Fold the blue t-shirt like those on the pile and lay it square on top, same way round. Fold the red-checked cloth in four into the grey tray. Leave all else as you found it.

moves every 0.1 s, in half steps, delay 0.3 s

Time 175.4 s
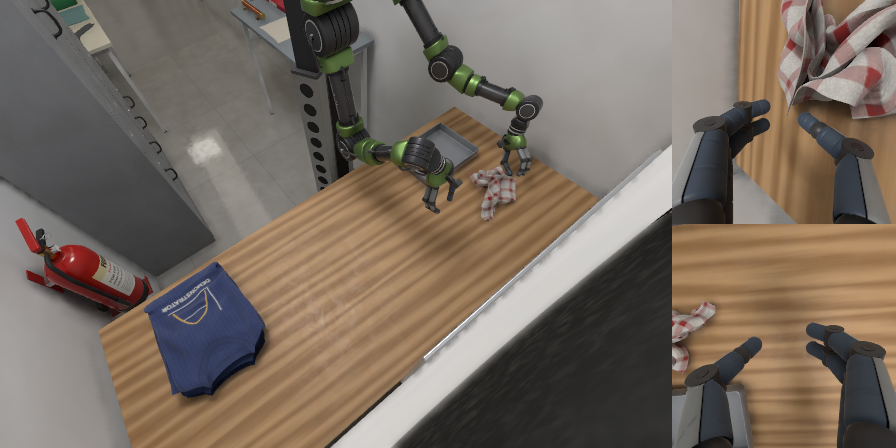C558 R566713394520594473419500442049t500467645i512532647m488532647e498706459 L653748448508565424462572558030t500524645i512477647m488477646e588684534

L503510485
L502508487
L503502489
L505496488
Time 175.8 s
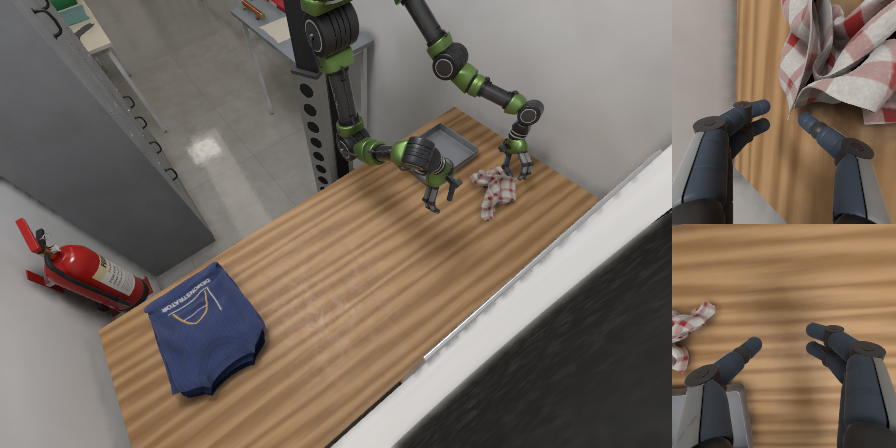C558 R566713394520594473419500442049t500467645i512532647m488532647e497706459 L654750445508565424462572558030t500524645i512477647m488477646e591680531

L505490488
L508484489
L504484491
L505482493
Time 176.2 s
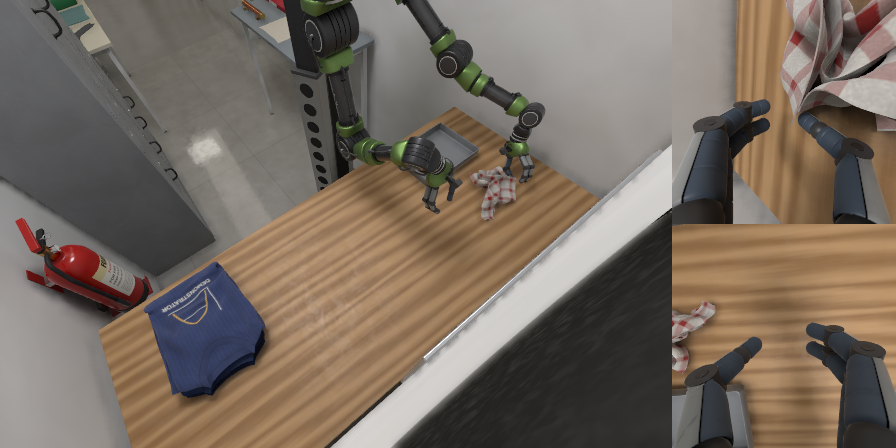C558 R566713394520594473419500442049t500467645i512532647m488532647e497706459 L655751443508565424462572558030t500524645i512477647m488477646e593676528

L500484496
L499486498
L495488498
L493490499
